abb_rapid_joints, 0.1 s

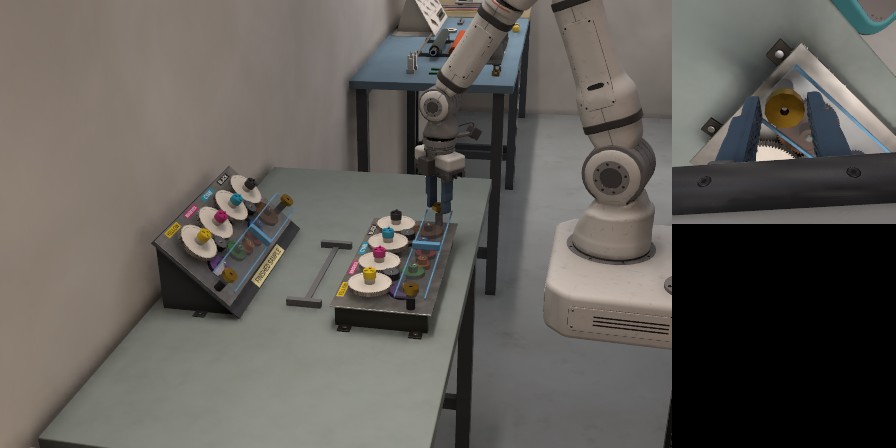R joints 13 14 134 0 32 116, 413 -84 94, 0 0 -100, -77 64 0, 35. Torso joints 503. Base. Camera 105 1619 823, 28 -87 -41, -96 -29 -3
MoveAbsJ [13.3,14.2,133.9,-0.3,32.0,116.3], vmax, fine, tool0;
g_MoveTo 35.0;
Set_torso [503.3];
Set_base [0.0,0.0,0.0];

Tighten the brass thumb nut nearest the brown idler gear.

MoveAbsJ [13.3,14.2,133.9,-0.3,31.9,89.9], vmax, fine, tool0;
